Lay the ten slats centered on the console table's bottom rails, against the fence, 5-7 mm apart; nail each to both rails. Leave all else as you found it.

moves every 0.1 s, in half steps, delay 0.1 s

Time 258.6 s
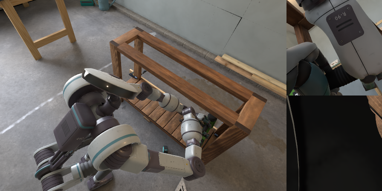C553 R644801385583506444499600509000t520568647i529578653m506572653e583748310 L652805408574540446466592521016t522471652i524426653m509444578e510752451

R515494493 L508508499
R513496493 L506508501t500499499i500498500
R508496497 L504510502t500500499i499491501m500500503
Li498487502m500502509
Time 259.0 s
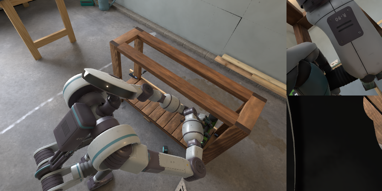C553 R647800383583507445498600510000t520568647i530578653m506572653e583748308 L654805407574540446466592521022t522476653i524424652m509444578e512752448

Lt499498500i498488502
Lt499498501i499494502m500501512
Li500499501m500500511
Li501504500m500500507
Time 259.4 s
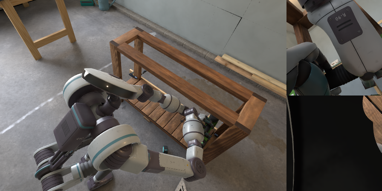C553 R647800383583507445498599510000t520567647i530577653m506572653e583747308 L654805407574540446466592521028t522477653i522411654m509446586e512752447

Li500506500m500499502e497510494
L500504502i500506500
Li500505500
Lt501488498i501509498m500499500
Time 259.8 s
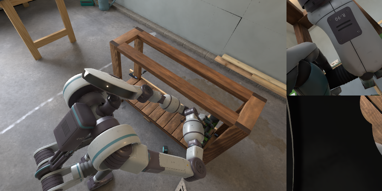C553 R648800383583508444497599510000t520567647i530577653m506571653e583747308 L654805407574539446466592520026t521477653i522414655m509446592e511753446

Lt502477495i503519494m500500497
Lt503467491i505528490m500500496
Lt502474493m500500496
Lt502474493i504525492m500500496
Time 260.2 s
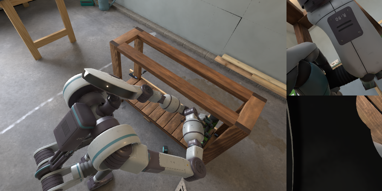C553 R647800383583508445498599510000t520567647i530577653m506571653e583748309 L654805407574540446466592520015t522469652i523420654m509446589e512753447

Lm500500496
Lm500500496
L498506504500500500500t502473492i504522492m500500496
hold
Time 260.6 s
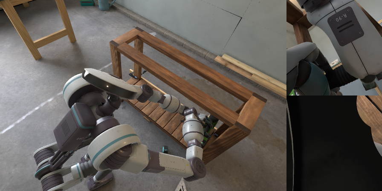C553 R647801383583507445498600510000t520567647i530577653m506571653e583748309 L655805407574540446466592521014t522469652i524424653m509445583e511753447

Lm500500497
hold
R500492500 L500504504
R502490502 L499502506
R507482507 L505496511
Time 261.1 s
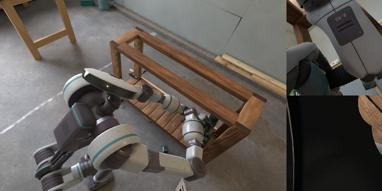C553 R647801383583506445499600509000t520567647i530577653m506571653e583748309 L655805407574540446466592521014t522468652i524424653m509443581e512753447

R511474513 L508486517
R514462518 L512472519
R514456518 L512462521
R491466511502496502500 L488468515500498498500
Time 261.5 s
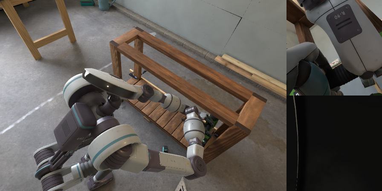C553 R650797386583507445498600509000t520568647i530577653m506572653e584746311 L657803409574540446465591520014t524468652i524425653m509444580e513751446

R462480500502494502500 L456478502500494498500i503519493m500500499
R444488492502492504500 L436484498500492498500
R441488490502490504500m501495498e498502464 L428482497500492498500
R429490485502488502500e496502457 L414474491500490498500
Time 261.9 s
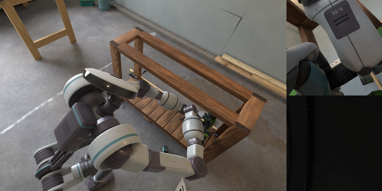C553 R644793387585507448497600509000t520568647i530577653m506572653e584746308 L651801411576540450464591519014t525470653i524427652m509444579e504753460

R420490478500486502500e495502449 L403476484500486498500
R421490468500486502500e494500441 L406478472500486496500t498471492i503516494
R434490459500484504500e492496435 L417480464500486496500
R447492448500484504500e491490427 L433480451500486496500
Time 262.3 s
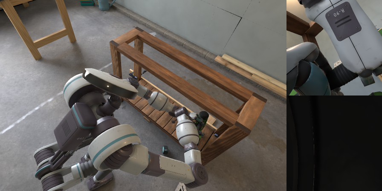C553 R629793383590507457497600509000t520568647i530577653m506572653e583746298 L633800407581541458462591515015t525471653i524427652m509444579e481765473

R460492436500486502500e490480417 L446480440500486496500e423592446
R475492425500486504500e490472404 L461482428500486496500e434596415
R489492414500484504500e485464394 L472482417500486498500e447594390
R499492405500484504500e479454385 L485482408502484498500t500471492i503518493e457588365
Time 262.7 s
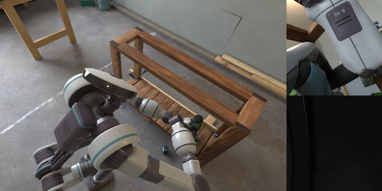C553 R621793372594507467496600509000t520568647i530577653m506572653e581743281 L622799397585540466461591511015t524471653i525427652m509444579e463784462

R508492398500484504500e474444381 L494484401502484498500e468580340
R517492391500484504500e466434376 L503484394500484498500e478566323
R516498399500486504500e463436390 L504492402500486498500e484546338
R507514430e473462431 L497506433
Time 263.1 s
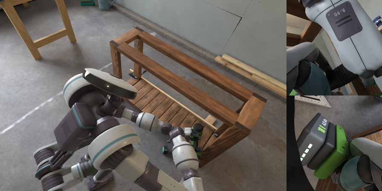C553 R622792350598508479494599509000t520568647i530577653m506572653e575732256 L621799374588541477460591506015t524472653i525428652m509444579e456801429

R496526463498496504500e485486468 L489520465500496498500
R490528479e489500485 L488522481
R492518479e491498485 L490514481
R494514481e493496487 L492514483502502500500
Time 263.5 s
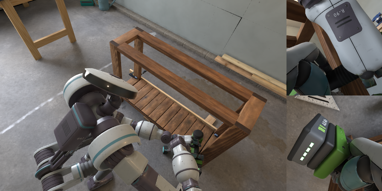C553 R623798340598508483494599508000t520568647i530577653m506572653e571728247 L620803364590540481460592504015t524472653i525428652m509444579e455804416

R493512485e495496491 L493514489
Re499494494 L494510495
hold
hold
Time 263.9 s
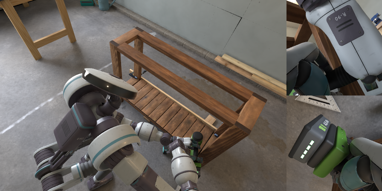C553 R622801337598507483494599509000t520568647i529578653m506572653e570728245 L619805361590540482461592505014t522471653i525428652m509444578e455804415

hold
R502494498 L502510502t502481496i501511496
R504494498 L504510502t500495499i500503499
R508492499 L504508502t500501500i501500500
R512490499t504513494 L506506503i501500500
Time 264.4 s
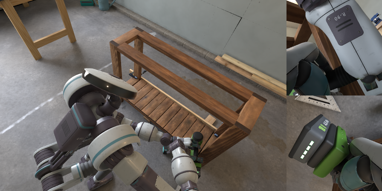C553 R622801337598507483494599509000t520568647i529578654m506572653e570728245 L620806361590540482461592505015t522471653i525428652m509444579e456804415

R512490499498498504500 L506506505t500499500i500499500
R512492499 L504508504t500498500
L500508504t499499499i499497500
Lt499500499i498489501m500501506
